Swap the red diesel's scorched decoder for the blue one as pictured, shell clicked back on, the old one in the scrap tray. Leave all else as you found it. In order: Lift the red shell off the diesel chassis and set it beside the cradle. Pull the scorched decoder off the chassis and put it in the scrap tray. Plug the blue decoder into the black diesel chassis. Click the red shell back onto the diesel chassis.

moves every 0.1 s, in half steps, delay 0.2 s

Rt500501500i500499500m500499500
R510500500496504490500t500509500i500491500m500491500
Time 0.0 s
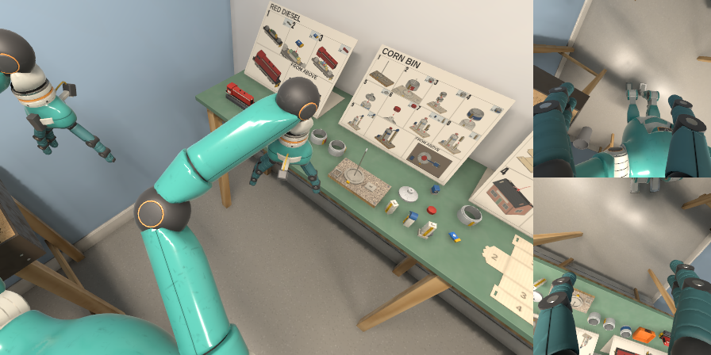C553 R514631343500600501402500520126t500425646i512574647m488574647e458609308 L396624356500600500598500480126t500575645i512426647m488426647e339601322

R525502502490512477500t500512500i500488500m500488500
R539502506483522460500t500511500i500489500m500489500
R548500509479528445500t500508499i500490499m500490499
R546496509475530431500t500506500i500489500m500489500
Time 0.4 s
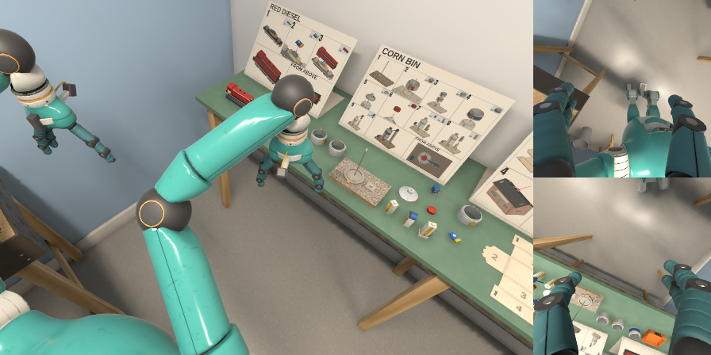C553 R519632343516598493406517528108t500436646i512562647m488562647e457613311 L396624355500600500598500480126t500575645i512426647m488426647e339601322

R536492510472528424500t500506500i500489500m500489500
R522488511471526420500t500506500i500488500m500488500e477588520
R508488511471526418500t500507500i500489500m500489500
R491490508469526418500t500508500i500496500m500496500
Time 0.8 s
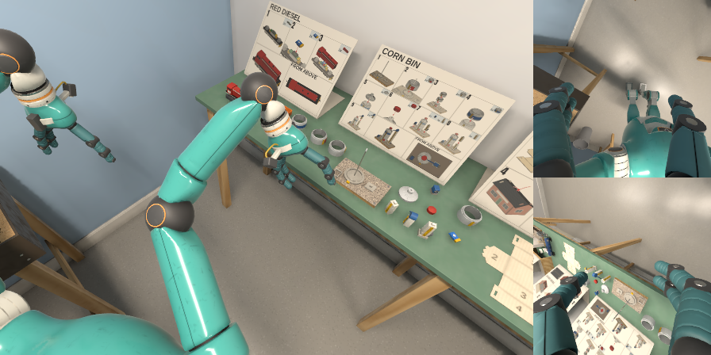C553 R528630345556578471432563537091t500443646i512551647m488551647e455626316 L396624356500600500598500480126t500575645i512426647m488426647e339601322

R479494505467526418500t500508500i500495500m500495500
R465498499469528420500t500509500
R456502491469530422500t500500499e504606499
R445506485471534422500t500511499i500488499m500488499e509602492
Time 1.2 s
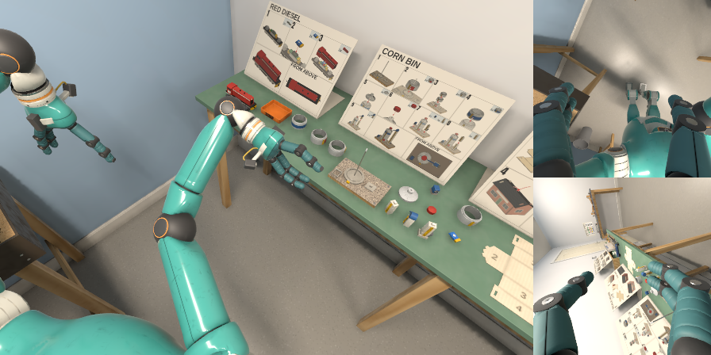C553 R524627345580517442498597525072t500453646i512542647m488542647e452654319 L396624356500600500598500480126t500575645i512426647m488426647e339601322

R432508481477536421500t500503500i500499500m500499500
R420510478483536418500t500504500i500499500m500499500
R409510478487534417500t500499500i500505500m500505500e551604490
R401512477493534416500e573604490
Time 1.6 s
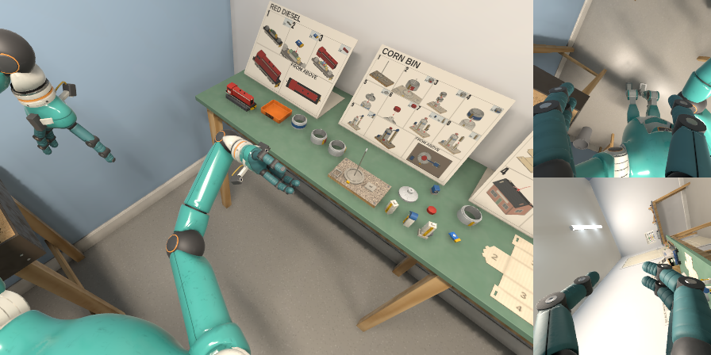C553 R512627341561469427550586505060t500459645i512537647m488537647e454670318 L396624356500600500598500480126t500575645i512426647m488426647e339601322

R395518478501532415500e573580490
R408516480506528424500e572554497
R427510485509522440500e592538504
R440508489510518450500e606526505
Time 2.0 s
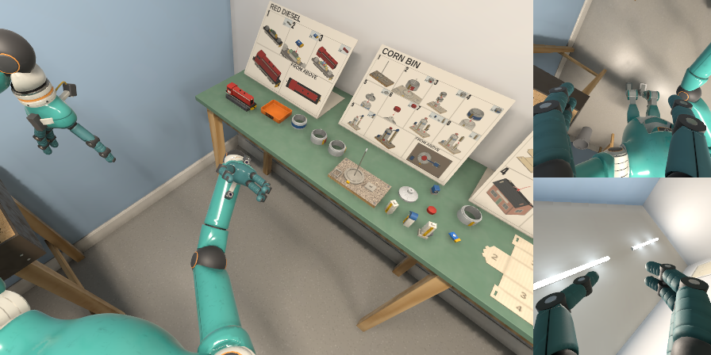C553 R487630336508442419592535484065t500458645i512540646m488540646e470693316 L396624356500600500598500480126t500575645i512426647m488426647e339601322

R446510490510516452500e598508507
R442510491515518445500e605486512
R436510492520520438500e602466516
R439514496524524433500e592448518
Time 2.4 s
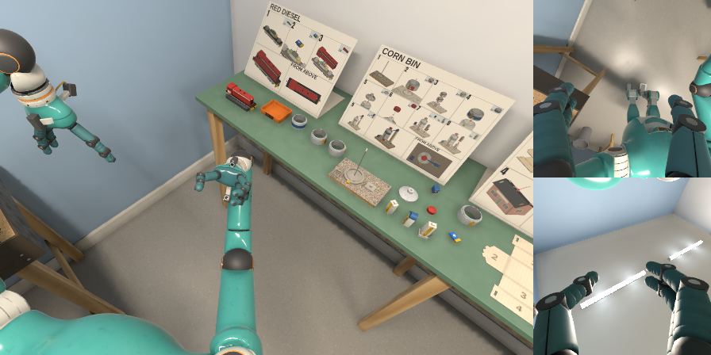C553 R475632334481449416597504476065t500458645i512540646m488540646e486696316 L396624356500600500598500480126t500575645i512426647m488426647e339601322

R441514499529528427500e584428519
R450514504534530424500e578410520
R463510510539530425500e570398517
R474506514543532424500e570378509
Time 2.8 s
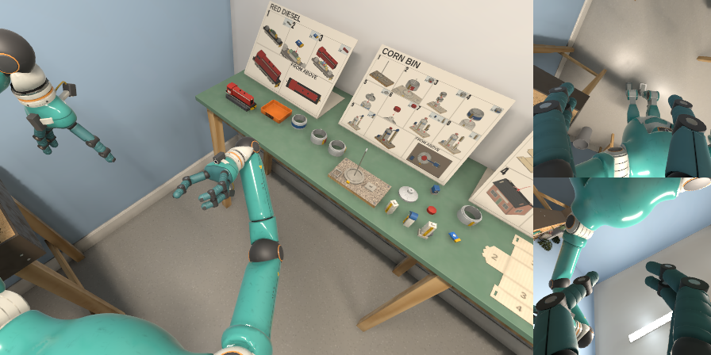C553 R460636334448485416582462456065t500458645i512540646m488540646e505686320 L396624356500600500598500480126t500575645i512426647m488426647e339601322

R482504517545532426500e570360497
R488502516545532426500e559348487
R488504514543532426500e537348480
R485504510543530426500e514356473
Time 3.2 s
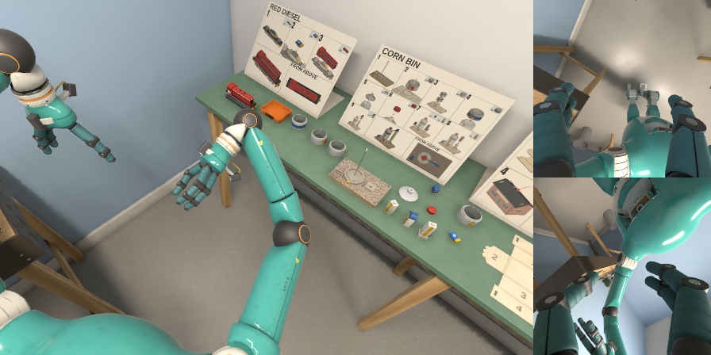C553 R455640338440550438534446423065t500458645i512540646m488541646e523652321 L396624356500600500598500480126t500575645i512426647m488426647e339601322

R483506505545528426500e491362471
R480508501545528430500e475378472
R484506499544526436500e464404477
R488504498540522445500
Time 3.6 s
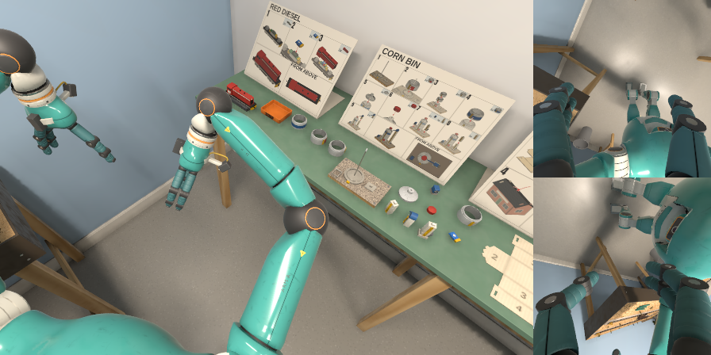C553 R452642340470591473491469405065t500458645i512541646m488541646e522623315 L396624356500600500598500480126t500575645i512426647m488426647e339601322

R492500499532518460500
R496498501523512476500
R500500500510506488500
hold
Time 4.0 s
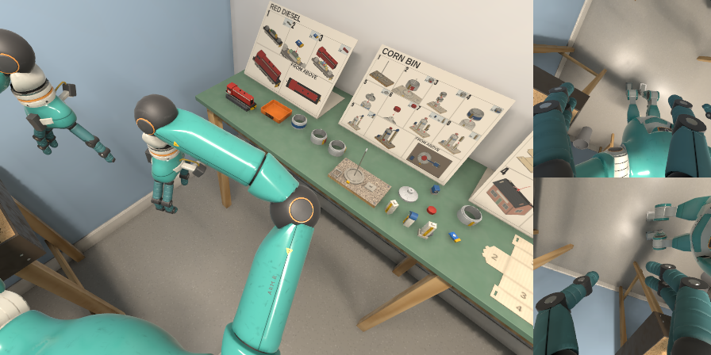C553 R451643340498600499472498404065t500458645i512540646m488541646e515612313 L396624356500600500598500480126t500575645i512426647m488426647e339601322

hold
hold
B501500499
B506502497
B514505493
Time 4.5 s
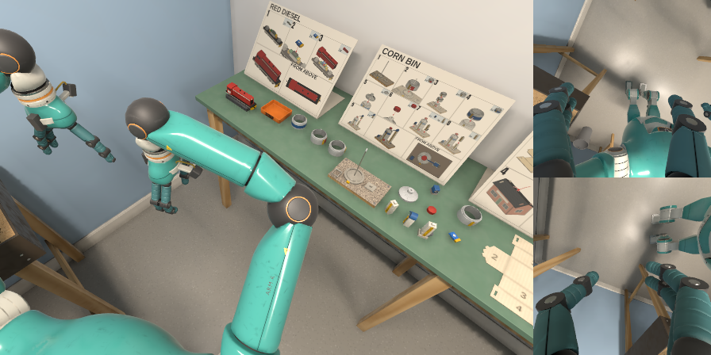C553 R451643340500600500471500404065t500458645i512540646m488541646e515611313 L396624356500600500598500480126t500575645i512426647m488426647e339601322

B522507488
B529509484
B536512480
B542514477
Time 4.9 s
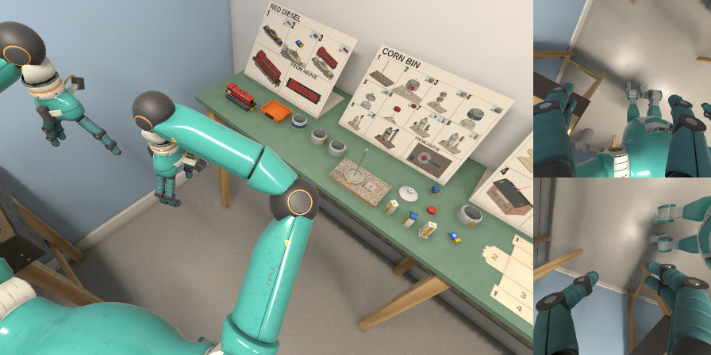C553 R453643349500600500468500405065t500458645i512540646m488541646e516611319 L399624366500600500597500477126t500575645i512426647m488426647e341601334

B548515474
B553516471
B558518468
B561519467
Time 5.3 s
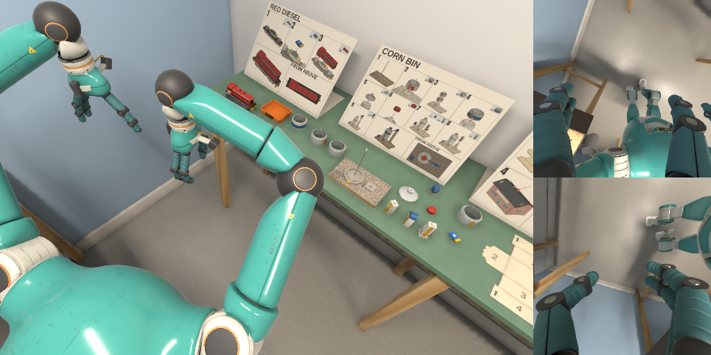C553 R460643368500600500461500408065t500458645i512541646m488541646e521611333 L408624389500600500595500469126t500575645i512426647m488426647e347601362

B564520465
B566520464
B568520463
B568520463
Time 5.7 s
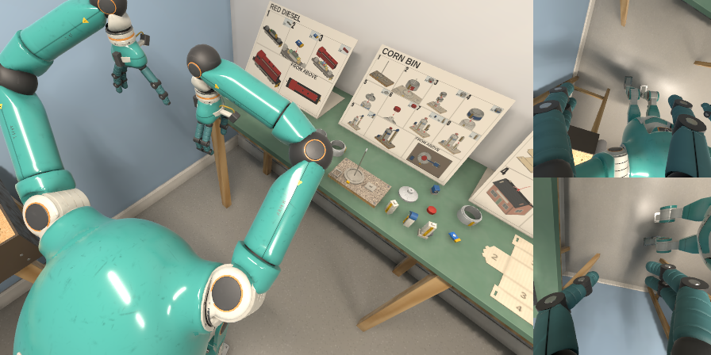C553 R472643393500600500451500413065t500458645i512541646m488541646e529611352 L422624419500600500591500459126t500575645i512426647m488426647e359601399

B567520463
B565520464
B563519466
B560518468
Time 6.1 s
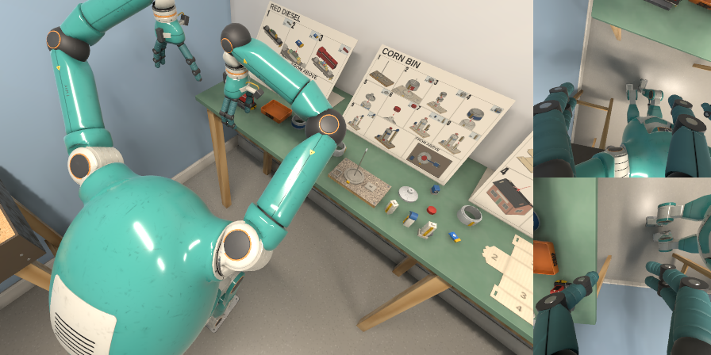C553 R488643417500600500442500419065t500458645i512540646m488541646e539611370 L441624449500600500586500449126t500575645i512426647m488426647e376601436

B555517470
B550516472
B545515475
B540513478
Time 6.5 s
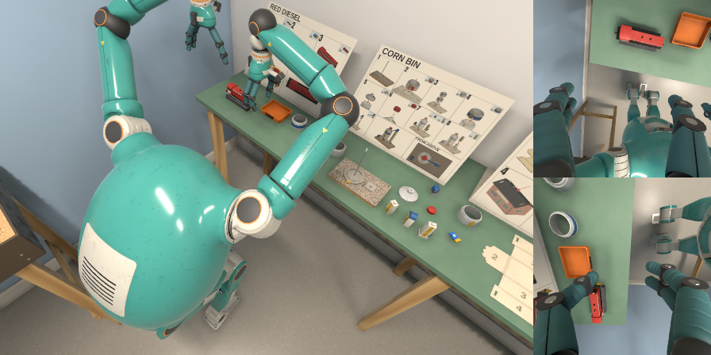C553 R501643435500600500435500424065t500458645i512540646m488541646e547611382 L457625471500600500582500442126t500575645i512426647m488426647e389601459

B533510482
B526508486
B518506490
B510504494
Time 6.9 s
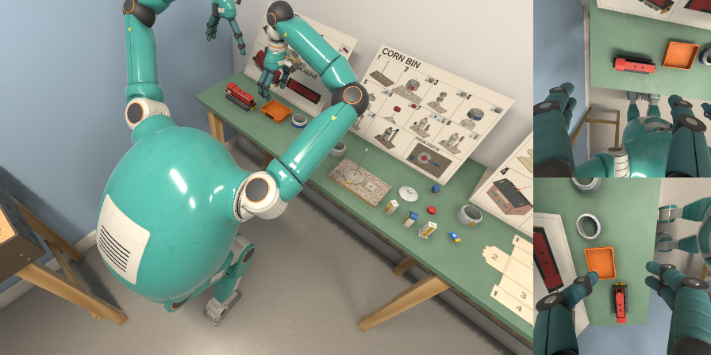C553 R512643447500600500430500428065t500458645i512540646m488541646e555611392 L471625486500600500578500437126t500575645i512426647m488426647e403601480

hold
hold
hold
hold
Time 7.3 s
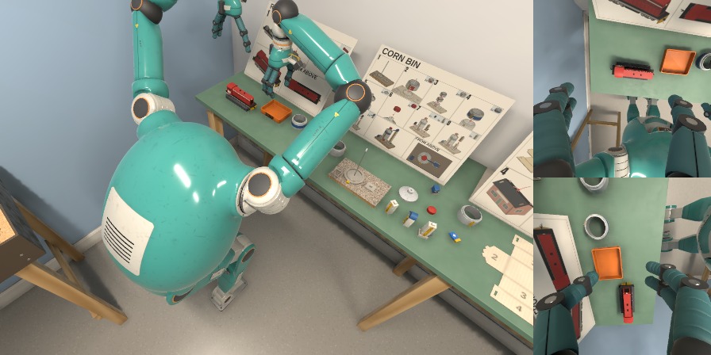C553 R515643450500600500429500429065t500458645i512540646m488541646e558611395 L474624489500600500577500436126t500575645i512426647m488426647e407601486

hold
R479510522 L500518500496474501500t500494500i500506500m500506500e498514511
R454520544500498500500 L500534500494448499500t500488500i500512500m500512500e495528519
R437528563500496500500 L499542504492440499500t500488500i500512500m500512500e489530520
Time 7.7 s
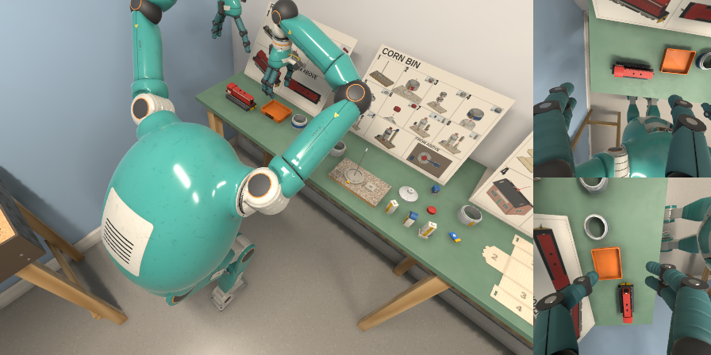C553 R514643450500600500429500429065t500458645i512540646m488541646e558611395 L474625488500600500578500438126t500575645i512426647m488426647e407601486

R430530570500496500500 L498542502492438499500t500490500i500511500m500511500
R428532570500496500500 L500540500492438499500t500493500i500511500m500511500
R432538566502496500500 L500542500492438499500t500495500i500511500m500511500e484526513
R444542554 L500542500492438499500t500495500i500511500m500511500
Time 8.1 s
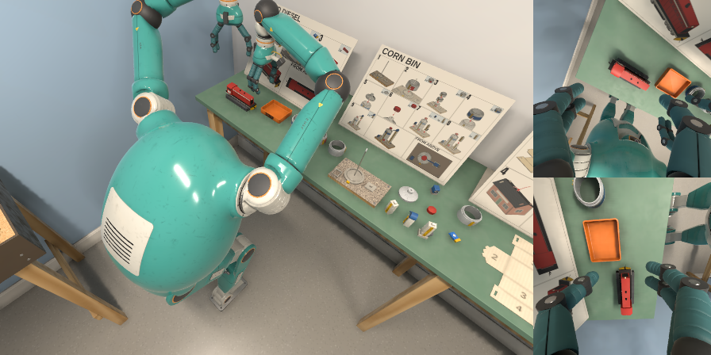C553 R500649463500600499431499428065t500458645i512540646m488541646e547613406 L473634489502600495598497479103t500561646i512441647m488441647e405607490

R460546539 L500542502492438499500t500494500i500511500m500511500
R474540526 L500540500492438499500t500492500i500510500m500510500
R482530517 L500540500492438499500t500492500i500504500m500504500e479526509
R491516508 L500542500492438499500t500491500i500504500m500504500e479524507
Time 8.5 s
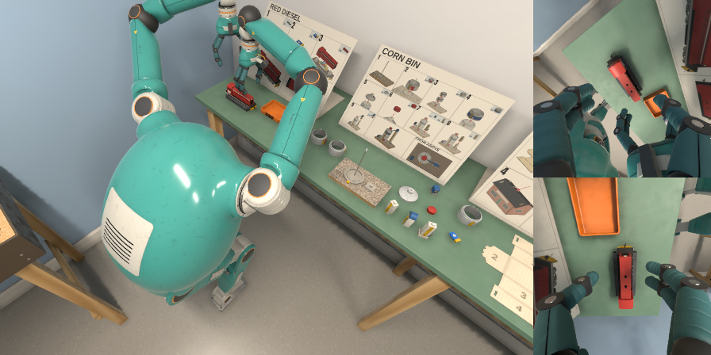C553 R489659475500600500432500427065t500458645i512540646m488541646e533618417 L474644489507599490595497532080t500553646i512456647m488456647e399612492

L502546498492440499500t500495500i500500499m500500499
L510552488494452499500t500496499i500507499m500507499
L517556481496468501500t500500499i500501500m500501500
L520550483498484500500t500500499i500501500m500501500
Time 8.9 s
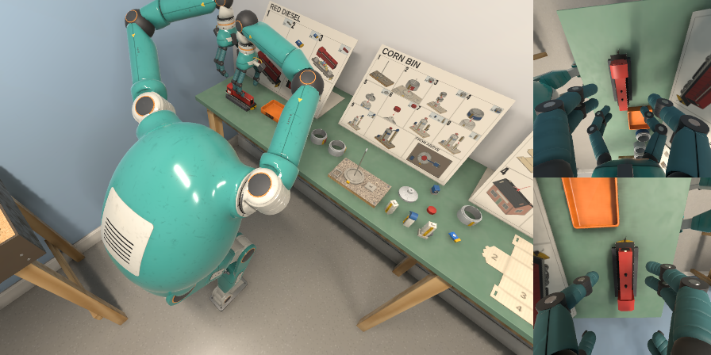C553 R488661476500600500432500427065t500458645i512540646m488541646e532619418 L475654487512599489573499568069t500545646i512459646m488459646e395617493

L518534485t500497500i500498500m500498500
L511518490i500499500m500499500
hold
Lt500499500
